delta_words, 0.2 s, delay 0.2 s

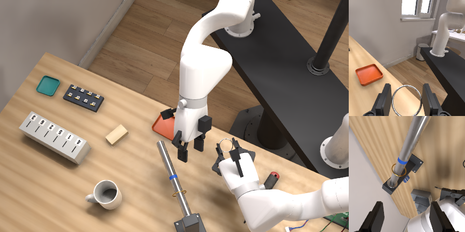R -15 1144 419, -6 80 -60, 63 50 60, 65. L 101 1271 466, -29 21 93, 95 -9 31, 45. Camera 1426, -5 91 42, 100 5 0

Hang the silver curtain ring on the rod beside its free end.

R right 24 up 18 away 52 tipnear 1 ccw 18 tipleft 3 close 43 L up 43 near 14 tipaway 13 cw 5 tipleft 1 close 9
